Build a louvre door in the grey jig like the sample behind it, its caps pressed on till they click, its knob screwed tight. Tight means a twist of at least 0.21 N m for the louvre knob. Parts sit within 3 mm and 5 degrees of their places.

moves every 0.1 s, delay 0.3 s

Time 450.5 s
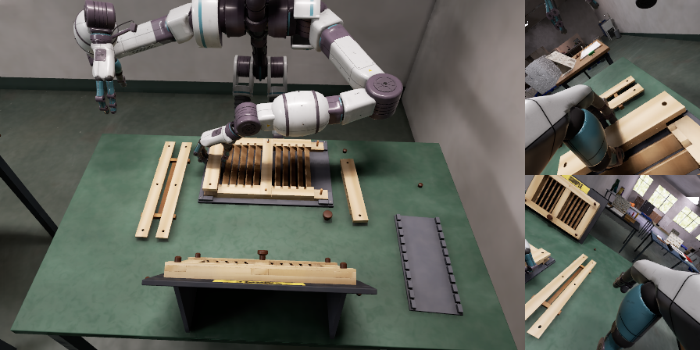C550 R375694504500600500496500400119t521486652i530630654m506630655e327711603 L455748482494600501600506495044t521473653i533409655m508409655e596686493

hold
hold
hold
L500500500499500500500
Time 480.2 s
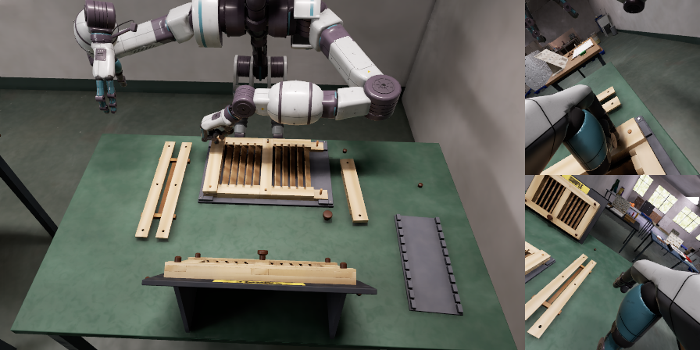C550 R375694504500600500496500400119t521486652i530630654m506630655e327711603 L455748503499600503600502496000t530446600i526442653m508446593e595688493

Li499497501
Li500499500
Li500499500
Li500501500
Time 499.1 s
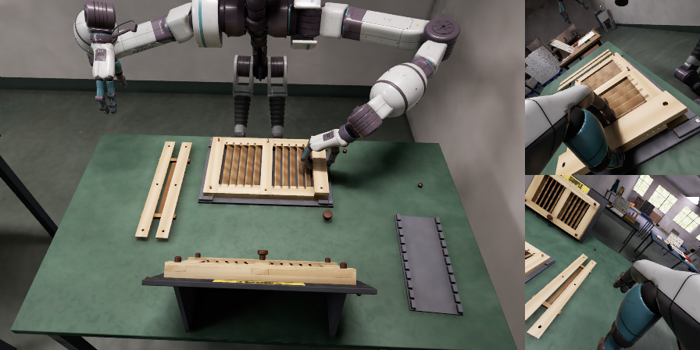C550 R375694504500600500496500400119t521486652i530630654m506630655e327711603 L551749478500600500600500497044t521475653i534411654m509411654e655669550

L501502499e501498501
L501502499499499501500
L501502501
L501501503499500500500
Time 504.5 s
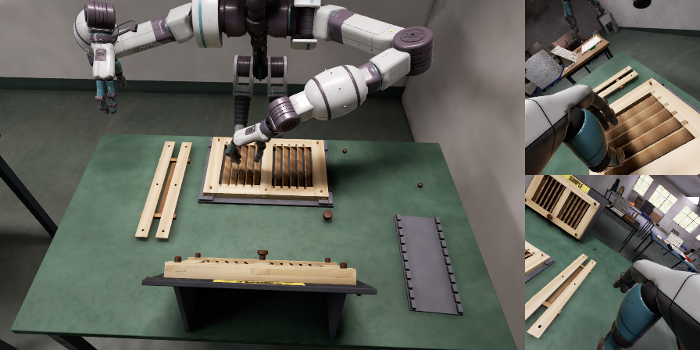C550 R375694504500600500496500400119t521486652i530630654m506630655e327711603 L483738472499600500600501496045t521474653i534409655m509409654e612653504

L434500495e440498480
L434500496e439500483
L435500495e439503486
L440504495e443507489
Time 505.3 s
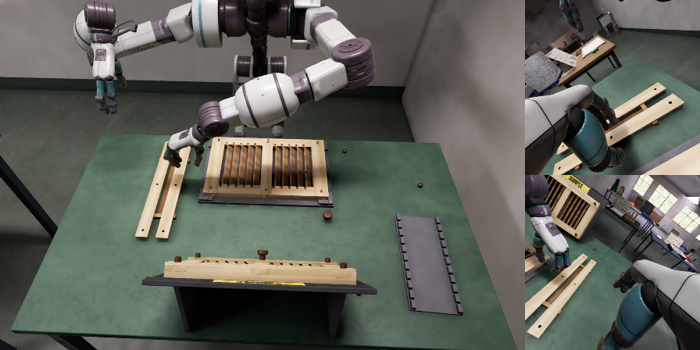C550 R375694504500600500496500400119t521486652i530630654m506630655e327711603 L431738468499600501600501495045t521474653i534409655m509409654e564652485

L499526499
L500516500
hold
hold
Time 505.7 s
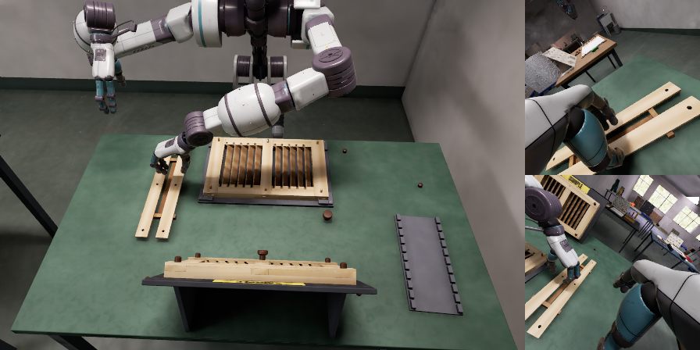C550 R375694504500600500496500400119t521486652i530630654m506630655e327711603 L420748467498600501600502495045t521474653i534409655m509409654e553658483

hold
hold
hold
L501507499
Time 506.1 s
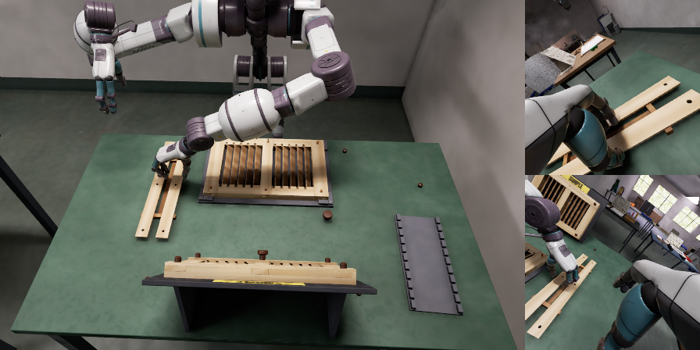C550 R375694504500600500496500400119t521486652i530630654m506630655e327711603 L420752467497600500600503495045t521474653i534409655m509409654e553660483

L501514499e497506499
L502518499e497507499
L501516499
L501509499
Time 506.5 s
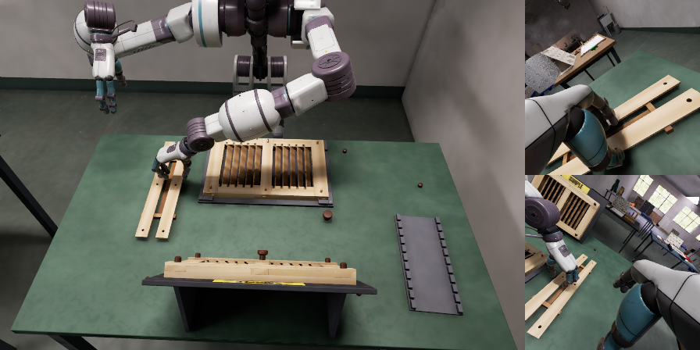C550 R375694504500600500496500400119t521486652i530630654m506630655e327711603 L421753467497600500600503495045t521474653i534409655m509409654e553660483

hold
hold
hold
Lm500500501
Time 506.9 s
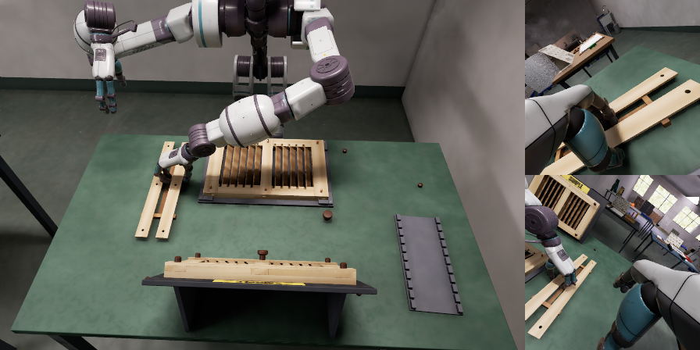C550 R375694504500600500496500400119t521486652i530630654m506630655e327711603 L421759467497600500600503495045t521474653i534409655m509410654e552663483

hold
Lt500497500i500503500m500503500
Lt500495500i500505500m500505500
Lm500506500
Lt500496500i500505500m500505500
Lt500498500i500501500m500501500
Lt501490498i499504499m500504498
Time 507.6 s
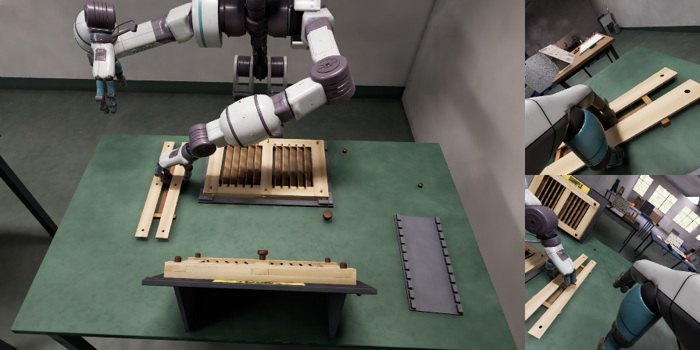C550 R375694504500600500496500400119t521486652i530630654m506630655e327711603 L421759467497600500600503495039t522471653i534413655m509412655e552663483

Lt501483496i499507498m500507497
Lt501481496i499508498m500508497
Lt501481496i499509498m499509497
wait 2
L500492500
L500484500
L500477500
L500473501500498500500e502479502
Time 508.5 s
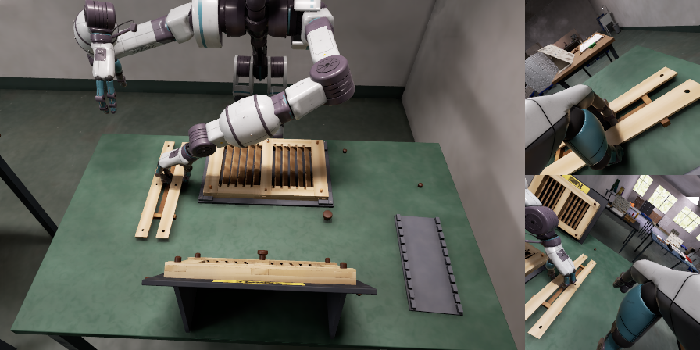C550 R375694504500600500496500400119t521486652i530630654m506630655e327711603 L421759467497600500600503495035t521469653i533414654m509414654e552663483

L505464501500492500500e505458507
L510457502500485500500e506438513
L522464502500481500500e509428519
L532481505501479500500
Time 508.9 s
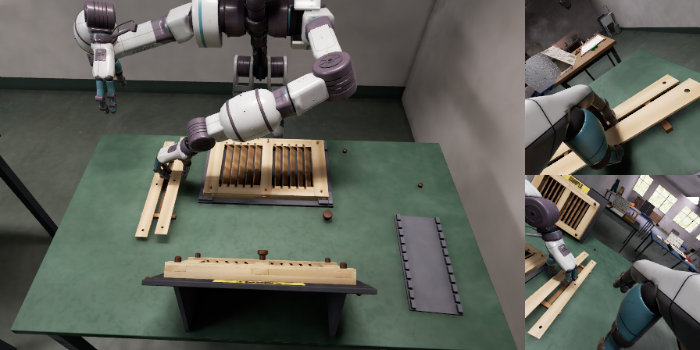C550 R375694504500600500496500400119t521486652i530630654m506630655e327711603 L421751467497600500600503496035t521469653i533414654m509414654e553659483

L538490504500479500500
L535494503500481499500e496438529
L530496503501483499500e509469517
L527499503501483499500e528501502
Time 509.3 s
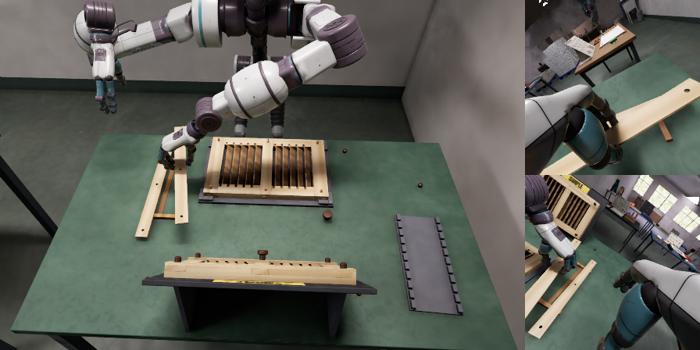C550 R375694504500600500496500400119t521486652i530630654m506630655e327711603 L429738468497600499598503520035t521469653i533414654m509414654e556632490

L530500500501481500500e544521494
L538499497500476500500e556535492
L546499494500470500500e555531497
L549498490500467500500e544519503
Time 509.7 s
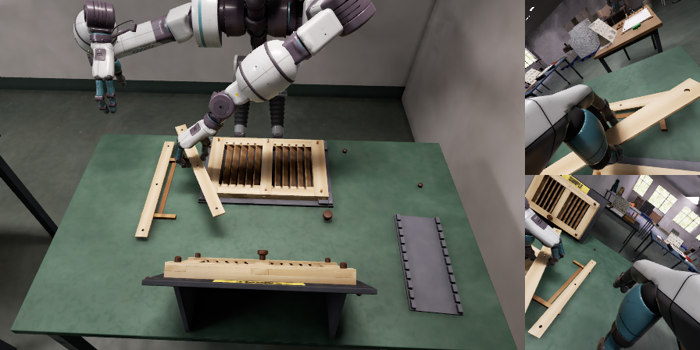C550 R374694504500600500496500400119t521486652i530630654m506630655e327712603 L442736469498600499590502544035t521469653i533414654m509414654e560617498

L549498486500467499500e531507506
L548501482500467499500e524504506
L549503477500467499500e520503506
L552505472500469499500e526516504
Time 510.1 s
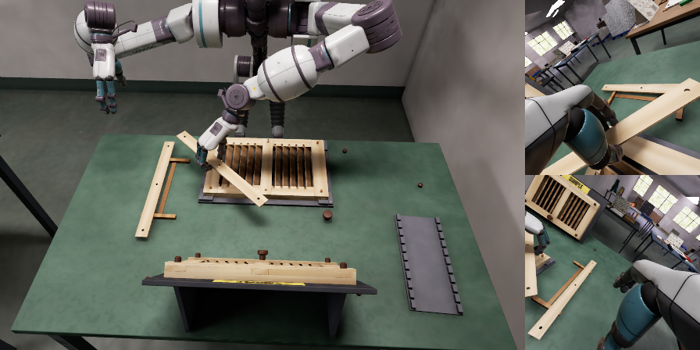C550 R375694504500600500496500400119t521486652i530630654m506630655e327712603 L457735468497600499570503571035t521469653i533414654m508414654e581628497

L552505470500472498500e527521503
L544511474500478498500e520520501
L532518481500485498500e510515499
L518523489e503513497
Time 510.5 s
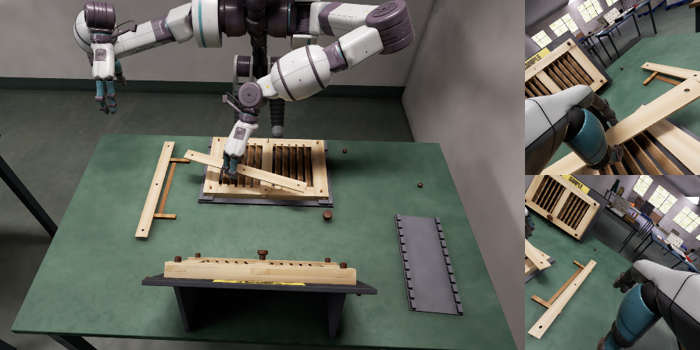C550 R375694504500600500496500400119t521486652i530630654m506630655e327712603 L479736459498600497527503596035t521469653i533414654m508414654e592632499

L508523495500498499500e500512496
L503514498
L501505500
hold
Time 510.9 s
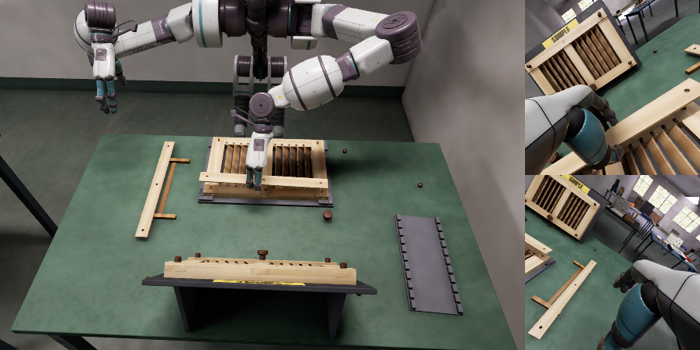C550 R375694504500600500496500400119t521486652i530630654m506630655e327711603 L494742451499600497504503600035t521469653i533414654m508414654e599639500

hold
hold
L500502499499499499500
L501504500498499498500
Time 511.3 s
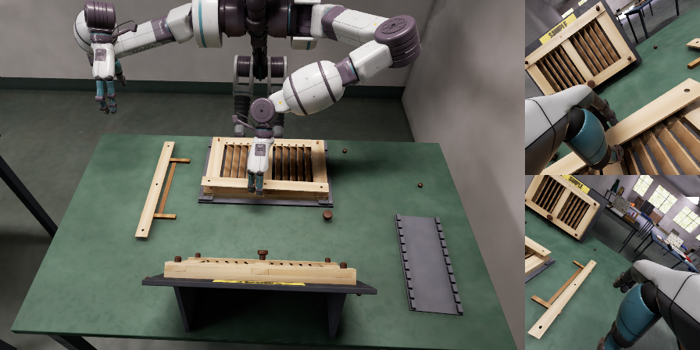C550 R375694504500600500496500400119t521486652i530630654m506630655e327711603 L494745450499600497504503600035t521469653i533414654m508414654e599641499

L501505500497500498500
L501505501496500499500
L500504501496500499500
hold
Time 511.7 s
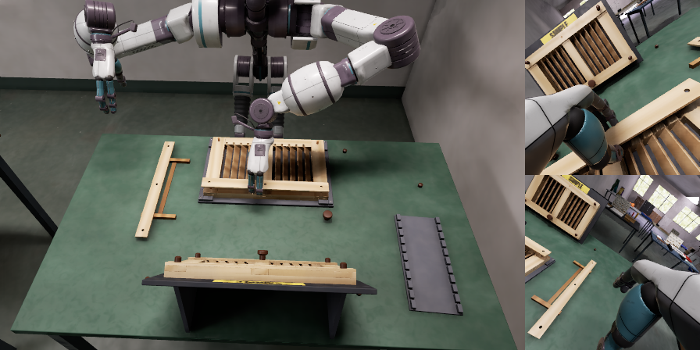C550 R375694504500600500496500400119t521486652i530630654m506630655e327711603 L495746450501600496503504600035t521469653i533414654m508414654e598642499

hold
hold
L500500501
L501501501499500501500
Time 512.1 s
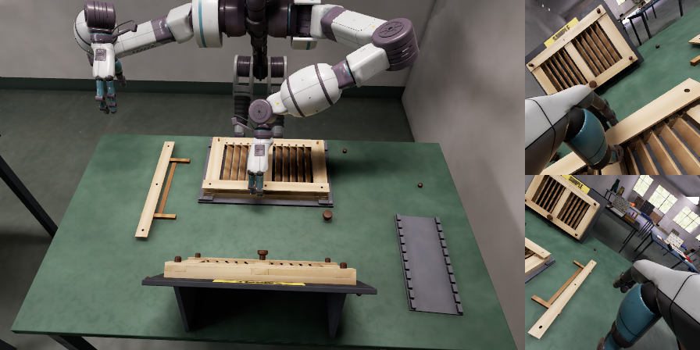C550 R375694504500600500496500400119t521486652i530630654m506630655e327711603 L495748450502600491504509600035t521469653i533414654m508414654e597643498

L501503501
L501503501499500500500
L500502501
hold
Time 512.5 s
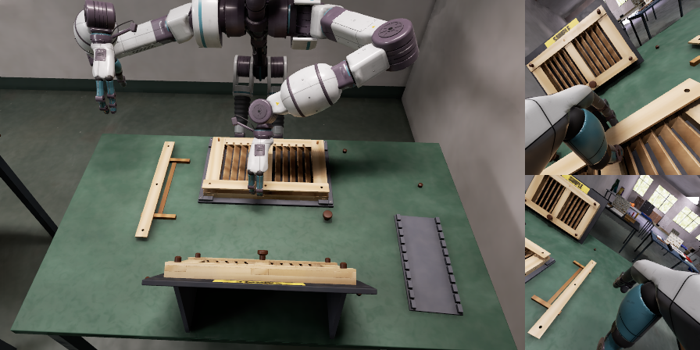C550 R375694504500600500496500400119t521486652i530630654m506630655e327711603 L495748451502600490504510599035t521469653i533414654m508414654e597643498

L500501500
L500501499
L500501498
L500501497501500500500
L500501498503500500500e497497500
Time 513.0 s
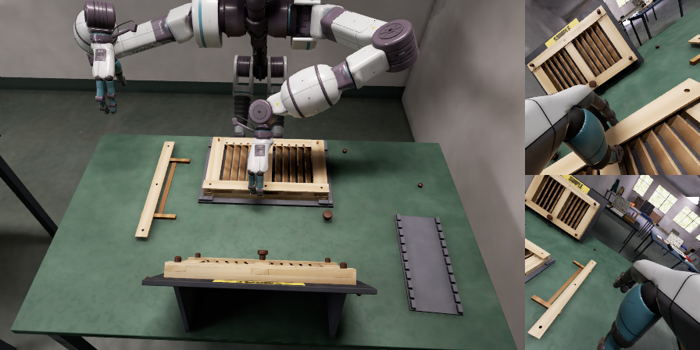C550 R375694504500600500496500400119t521486652i530630654m506630655e327711603 L495749451502599490504510599035t521469653i533414654m508414654e597644498

L500501499505500500500e498494501
L499500500505500500500
hold
L500499499501500500500
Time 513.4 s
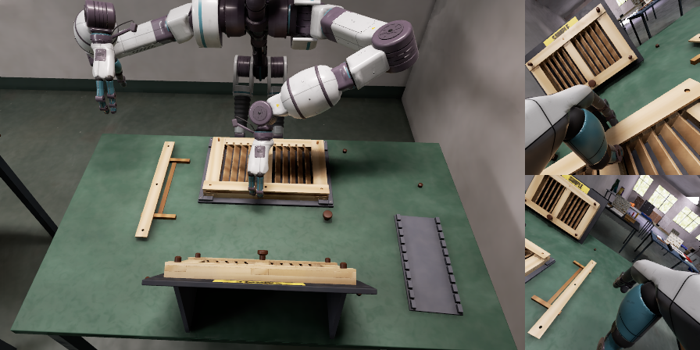C550 R375694504500600500496500400119t521486652i530630654m506630655e327711603 L495749450502600491504508600035t521469653i533414654m508414654e597644497

hold
L500500500
hold
hold
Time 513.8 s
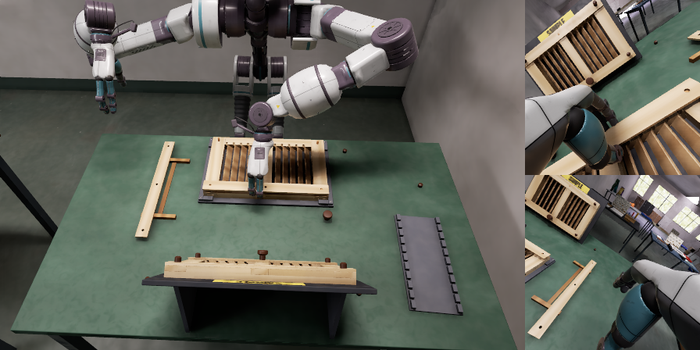C550 R375694504500600500496500400119t521486652i530630654m506630655e327711603 L495750450502600496504504600035t521469653i533414654m508414654e597643498

hold
L500502500502500500500
L500504500
L500505499501500499500
L500505500
hold
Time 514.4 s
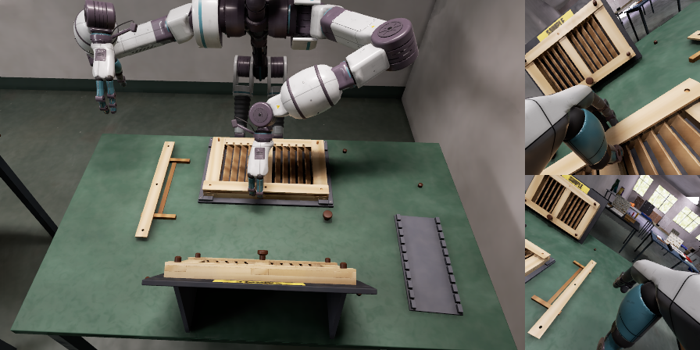C550 R375694504500600500496500400119t521486652i530630654m506630655e327711603 L495750450502600497504503600035t521469653i533414654m508414654e597643498

hold
hold
hold
Lt501485496i499507498m500507498
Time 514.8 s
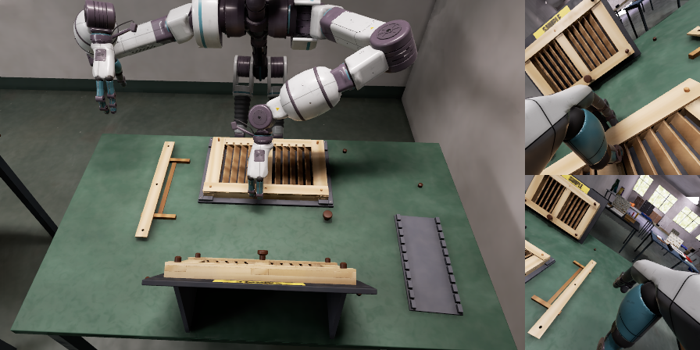C550 R375694504500600500496500400119t521486652i530630654m506630655e327711603 L495752450503600498504502600035t521469653i533414654m508414654e596644497

Lt500494499i500503500m500503500
Lt500501500i500499500m500499500
hold
Lt500501500i500499500
Li500499500m500499500
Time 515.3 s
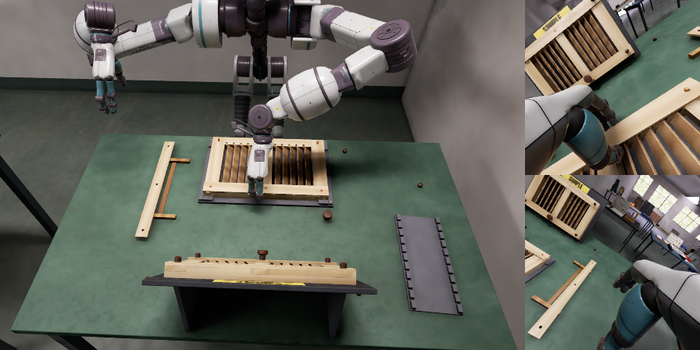C550 R375694504500600500496500400119t521486652i530630654m506630655e327711603 L495752450503600498504502600036t521470653i534414655m509413655e596644497

Lt500502500i500498500m500498500
Lm500498500
L500499500
L500495500i500501500m500500499
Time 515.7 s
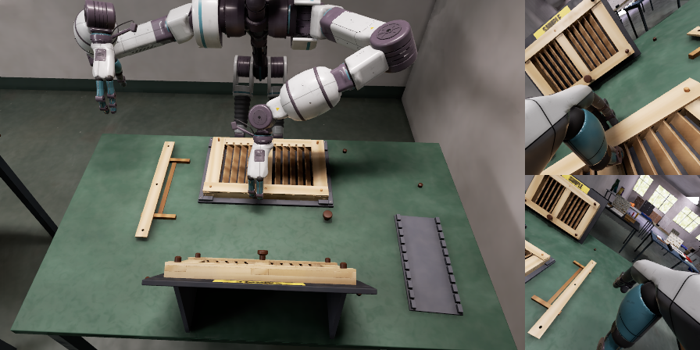C550 R375694504500600500496500400119t521486652i530630654m506630655e327711603 L495752450503600498504502600039t521472653i534412655m509412655e596644497

L500489500t500501500i500501500m500501500
L500481500i500501500
L500475500i500499500m500500501e504482507
L500472500e504480508
L500474500e503484507
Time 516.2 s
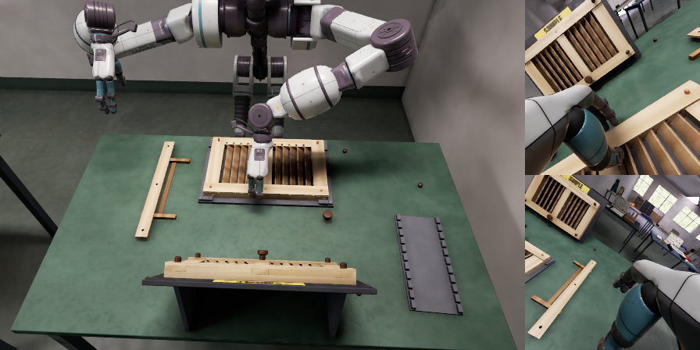C550 R375694504500600500496500400119t521486652i530630654m506630655e327711603 L495750450503600498504502600042t521473653i534412655m509411654e597643497

L500484500e504490505
L500493500
hold
hold
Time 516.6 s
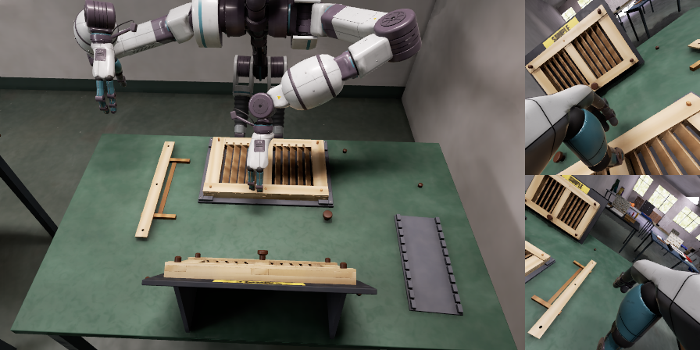C550 R375694504500600500496500400119t521486652i530630654m506630655e327711603 L495739450503600498504502600043t521474653i534411655m509411655e598637500

hold
L491500500t500501500i500499500m500499499
L479500501
L462500502500505500500e471501487
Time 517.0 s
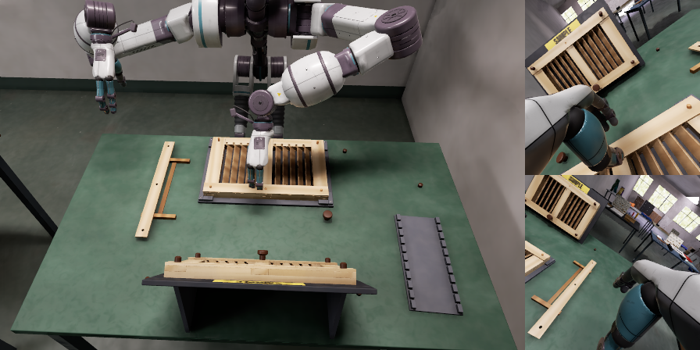C550 R375694504500600500496500400119t521486652i530630654m506630655e327711603 L495738450503600498504502600043t521474653i534411655m509411655e598635501

L449500502500512500500e465500486
L439500503500521501500e465500487
L435500504500528501500e466503488
L436500503500533501500e471504490
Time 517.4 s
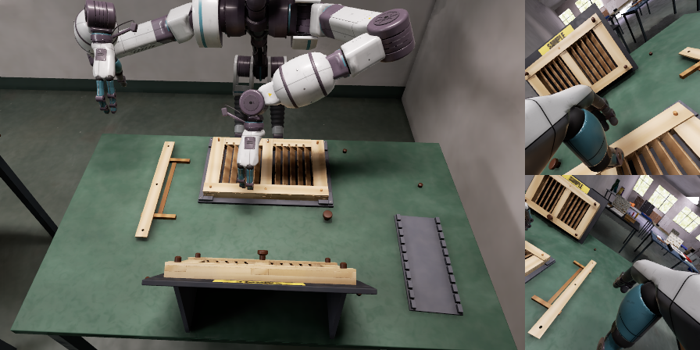C550 R375694504500600500496500400119t521486652i530630654m506630655e327711603 L485738451503600498508502600044t521474653i534410655m509410654e592636498

L438500502500535502500e472505491
L441499502500536502500e473506492
L444499503500536502500e470507492
L448500502500534502500e470507493
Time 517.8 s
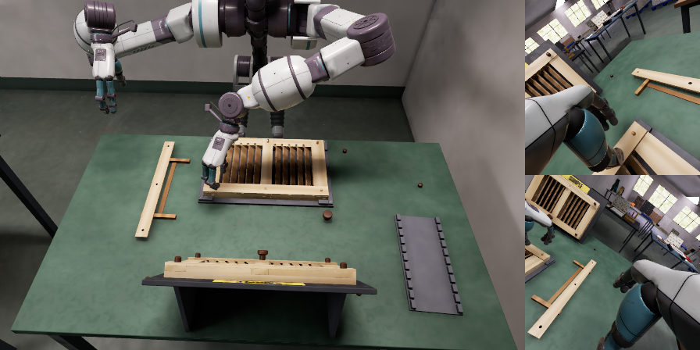C550 R375694504500600500496500400119t521486652i530630654m506630655e327711603 L459738451502600498546501589044t521474653i534410655m509410654e577636492

L451499501500531503500e471510493
L453499501500529503500e473524490
L454499500500527502500e479547486
L454501500501526501500e476560485
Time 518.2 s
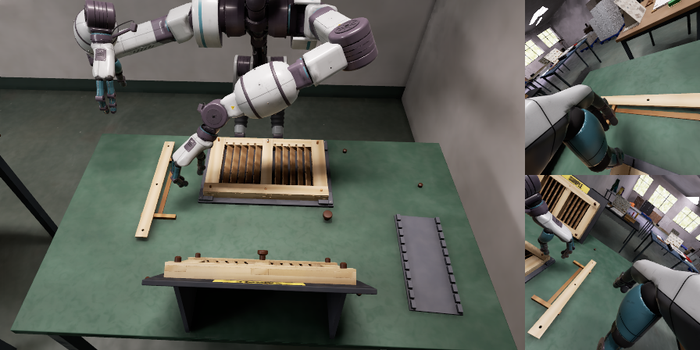C550 R375694504500600500496500400119t521486652i530630654m506630655e327711603 L437738452501600498582501557044t521474653i534410655m509410654e564638489

L452506501501526501500e467559489
L449510501500525501500e455554494
L460520502500521501500e461547498
L475526501500515501500
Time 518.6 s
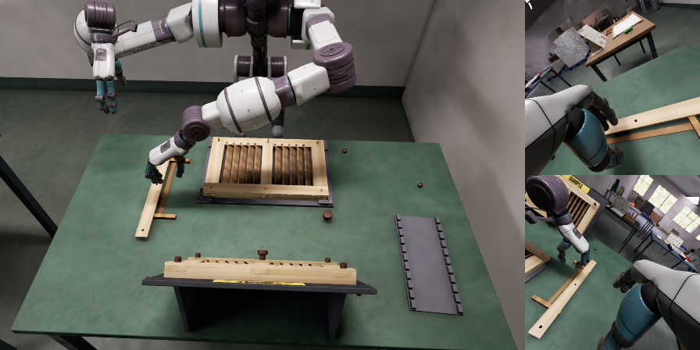C550 R375694504500600500496500400119t521486652i530630654m506630655e327711603 L418738452499600499597501523044t521474653i534410655m509410654e553653484

L491530500500508501500
L498528500
L501518499
hold
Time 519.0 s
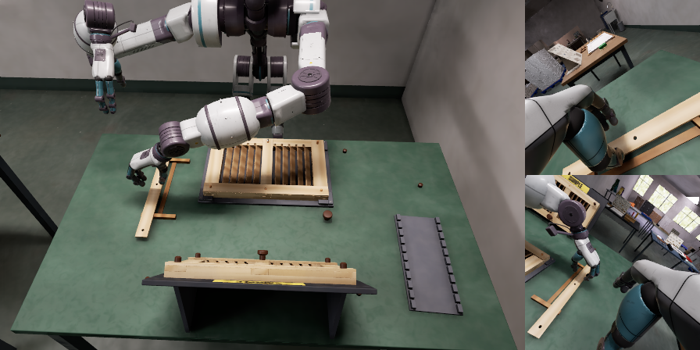C550 R375694504500600500496500400119t521486652i530630654m506630655e327711603 L403746453498600501600502496044t521474653i534410655m509410654e538672482

L500500500
hold
hold
hold
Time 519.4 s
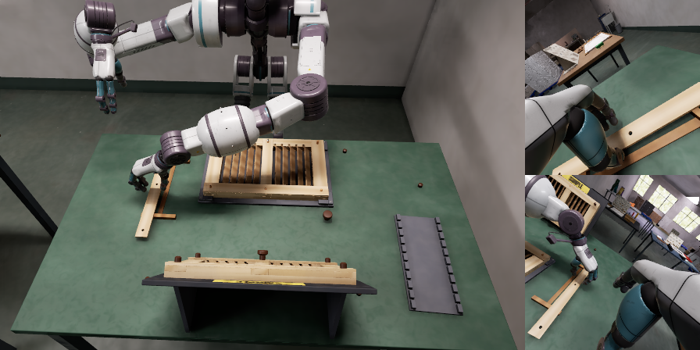C550 R375694504500600500496500400119t521486652i530630654m506630655e327711603 L403752453497600501600503495044t521474653i534410655m509410654e536679482

L500506500
L499513500
L499517500e496506500
L499515500e497504500
L500509499e499503500
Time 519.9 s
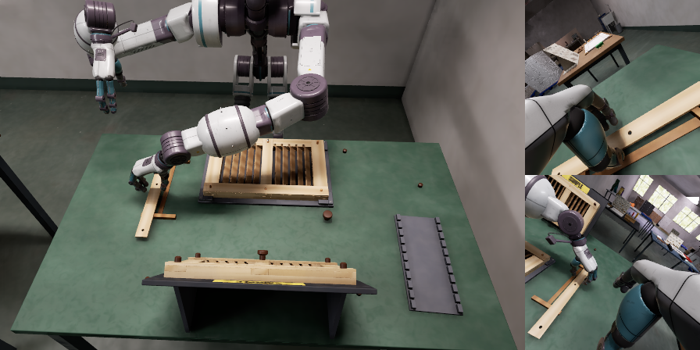C550 R375694504500600500496500400119t521486652i530630654m506630655e327711603 L403753453497600500600503495044t521474653i534410655m509410654e536679482

Le499502500
L500500500
hold
hold
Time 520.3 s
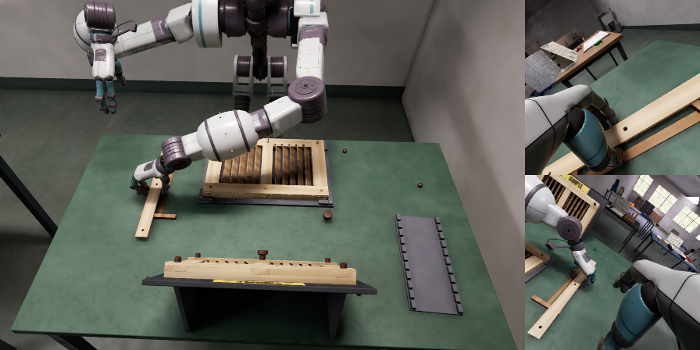C550 R375694504500600500496500400119t521486652i530630654m506630655e327711603 L403758453497600500600503495044t521474653i534410655m509410654e535682483

hold
Lt500498500i500502500m500501500
Lt500494500i500505500m500504500
hold
Lt500495500i500505500m500504500
Lt501498500i500502500m501500500
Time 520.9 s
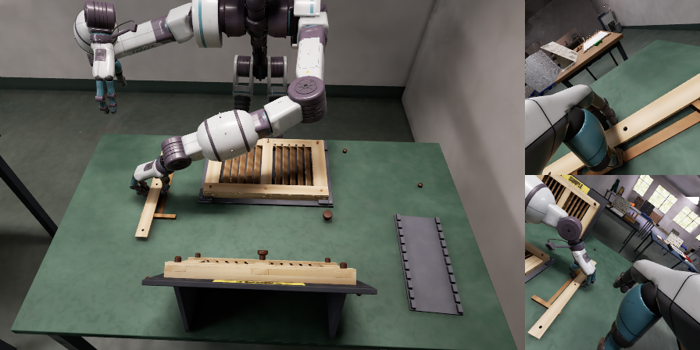C550 R375694504500600500496500400119t521486652i530630654m506630655e327711603 L403758453497600500600503495044t521474653i534410655m509410654e535681483

Lt501490498i499505499m500503499
Lt502483496i499508498m500506498
Lt502481495i499509498m499508498
Lt502481495i499510497m500509497
hold
L500496500i499511498
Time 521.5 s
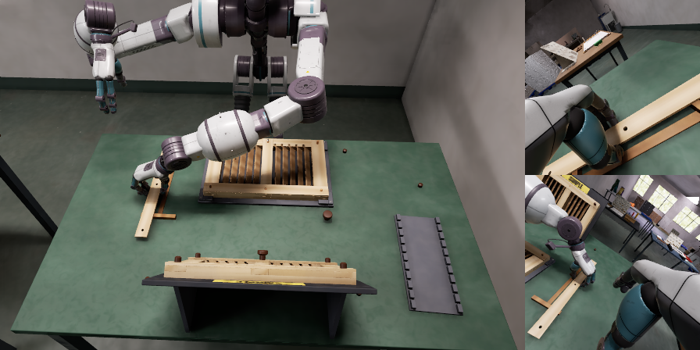C550 R375694504500600500496500400119t521486652i530630654m506630655e327711603 L403758453497600500600503495035t521469653i534414655m509413654e535681483

L500489500m499509498
L500482500
L501479500
L500474500
L500467500e503479500
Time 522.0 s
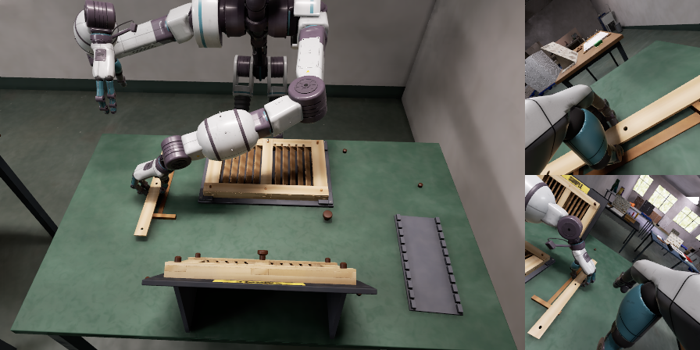C550 R375694504500600500496500400119t521486652i530630654m506630655e327711603 L403757453497600500600503495035t521469653i534414655m509414654e535681483

L500465501
L500469500
L500480500
L500490499
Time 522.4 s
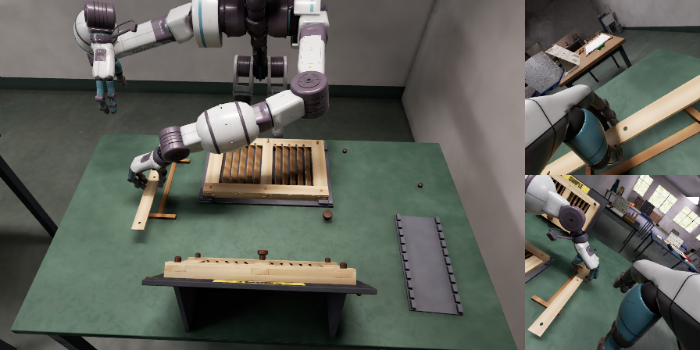C550 R375694504500600500496500400119t521486652i530630654m506630655e327711603 L403747453497600500600503495035t521469653i534414655m509414654e537675482

hold
hold
hold
L499499501
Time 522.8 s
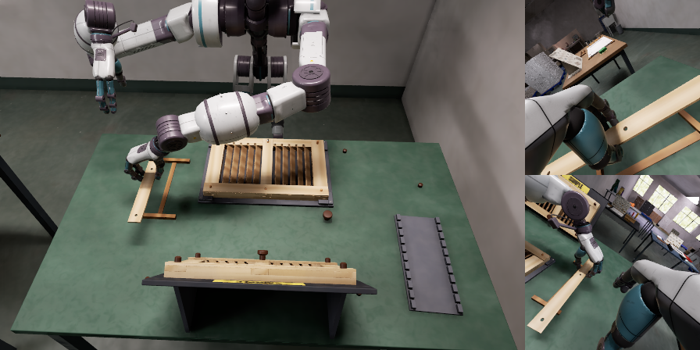C550 R375694504500600500496500400119t521486652i530630654m506630655e327711603 L403737453497600500600503495035t521469653i534414655m509414654e537670482

Le496483501
Le495469503
Le492464504
Le491466505
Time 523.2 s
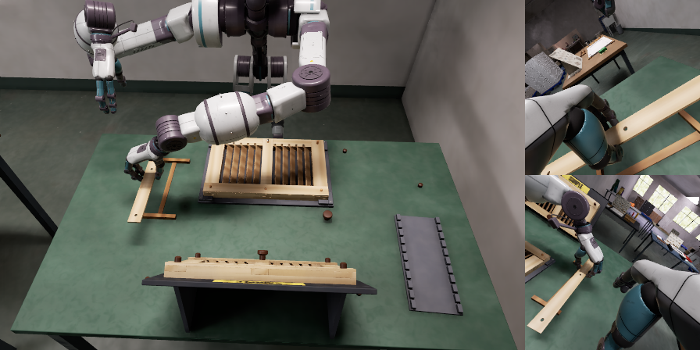C550 R375694504500600500496500400119t521486652i530630654m506630655e327711603 L403737453497600501600503495035t521469653i534414655m509414654e537670482

L500500500e489467507
Le488467508
Le488472508
Le486474508
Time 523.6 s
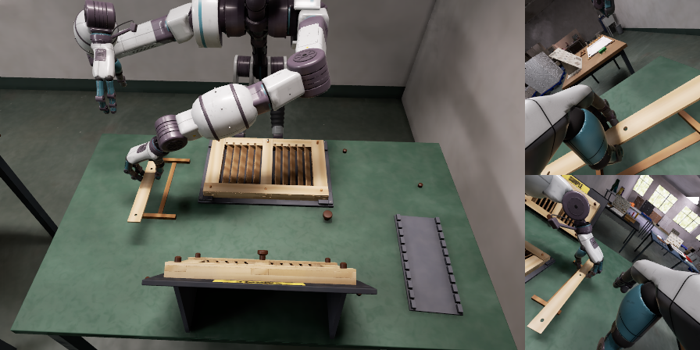C550 R375694504500600500496500400119t521486652i530630654m506630655e327711603 L403737453498600500600502495035t521469653i534414655m509414654e534658484

Le486474509
Le485477509
hold
hold
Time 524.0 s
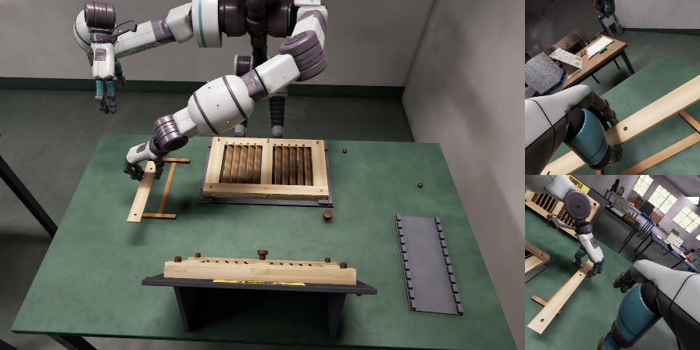C550 R375694504500600500496500400119t521486652i530630654m506630655e327711603 L403737453497600500600503495035t521469653i534414655m509414654e529645487

hold
hold
hold
hold
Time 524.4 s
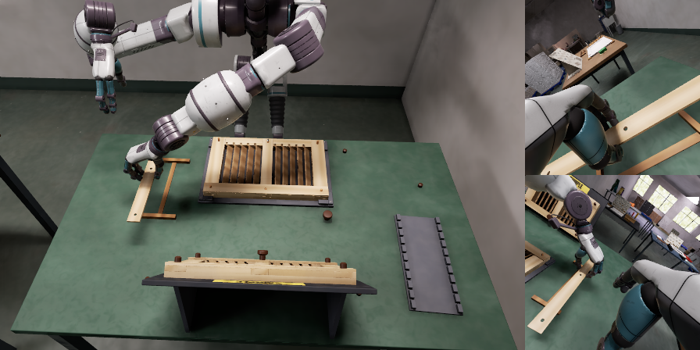C550 R375694504500600500496500400119t521486652i530630654m506630655e327711603 L403737453497600500600503495035t521469653i534414655m509414654e525639489

L507500505500502500500
L517500510500505500500e522506494
L531500517500510500500e542516489
L543499524500515500500e557528486
L553498529500521500500e567538487
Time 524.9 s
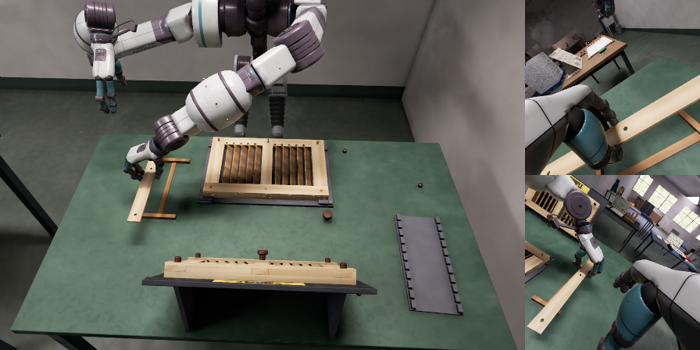C550 R375694504500600500496500400119t521486652i530630654m506630655e327711603 L403737453498600501600502494035t521469653i534414655m509414654e526639489

L559500533501525500500e563538491
L560500534501529499500t501482496e553530496
L560499535501532499500e544521500
L559499535501535499500e538518502
